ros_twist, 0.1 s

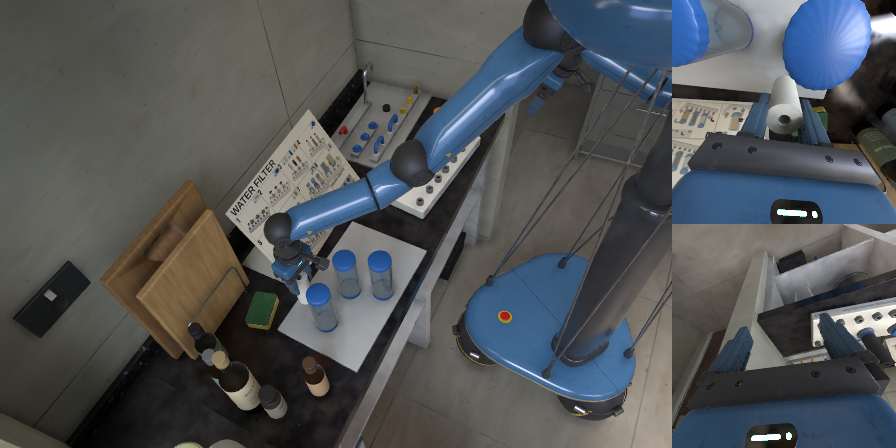R 355 -83 956, 27 13 -95, -43 90 0, 94. L 194 776 895, 0 0 -100, -48 88 0, 41. Base. Camera -513 856 1988, 59 -17 -79, -44 -89 -13

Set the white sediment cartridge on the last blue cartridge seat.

right_twist: {linear: {x: 0.000, y: 0.000, z: 0.000}, angular: {x: 0.00, y: 0.00, z: 0.00}}
right_gripper: {position: 0.094}
left_twist: {linear: {x: 0.000, y: 0.000, z: 0.000}, angular: {x: 0.00, y: 0.00, z: 0.00}}
left_gripper: {position: 0.031}
cmd_vel: {linear: {x: 0.000, y: 0.000}, angular: {z: 0.00}}
